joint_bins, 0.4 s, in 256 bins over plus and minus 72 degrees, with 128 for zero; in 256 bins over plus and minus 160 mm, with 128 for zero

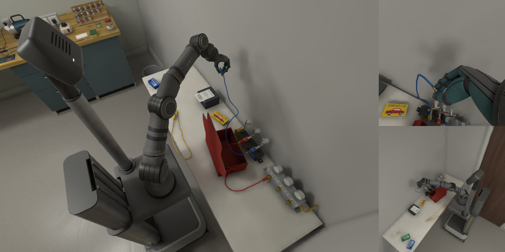R joints -52 37 -28 44 -12 73 47, 549 284 396, 5 -2 -100, 97 -24 6, 7, tips 13 28 104, 20 47 105, 6 49 105. Torso joints 575. Base. Camera 86 -365 1042, 22 54 -82, 89 -45 -6

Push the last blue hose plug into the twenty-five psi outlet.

134 114 133 140 135 137 109 0 128 128 128 128 128 128 128 128 128 128 128 128 128
